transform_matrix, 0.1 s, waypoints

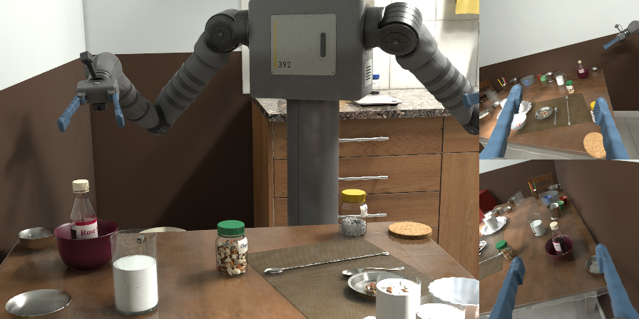R 514 -403 268, 83 36 -43, 38 -92 -5, 124. L 262 472 333, 70 -71 -7, -67 -62 -41, 124. Camera 1841 502 515, -91 -36 -21, -37 93 -2
right matrix: 0.410 0.381 0.829 0.514 0.123 -0.923 0.363 -0.403 0.904 -0.047 -0.425 0.268; gripper: 0.124
left matrix: -0.243 -0.674 0.697 0.262 -0.333 -0.617 -0.713 0.472 0.911 -0.406 -0.075 0.333; gripper: 0.124

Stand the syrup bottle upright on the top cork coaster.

right matrix: 0.583 0.322 0.746 0.555 0.156 -0.945 0.286 -0.378 0.798 -0.051 -0.601 0.264
left matrix: -0.243 -0.674 0.698 0.262 -0.333 -0.618 -0.712 0.472 0.911 -0.406 -0.075 0.333
